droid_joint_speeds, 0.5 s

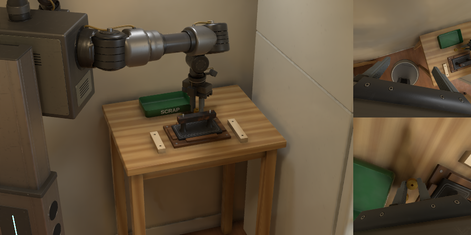R joints 81 47 -107 79 -66 -2 -34, 535 -428 832, 0 -1 -100, -40 -92 1, 27. L joints 162 -9 -117 136 -31 16 -130, 336 19 1171, 34 0 -94, 1 -100 0, 110. Torso joints 785. Base. Camera -1361 -798 1930, 84 20 -51, 23 -97 -1

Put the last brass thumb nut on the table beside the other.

[-0.07, -0.03, 0.02, -0.08, 0.04, 0.00, 0.11, 0.81, 0.00, 0.00, 0.00, 0.00, 0.00, 0.00, 0.00, 0.00, 0.000, 0.000, 0.000, 0.000]
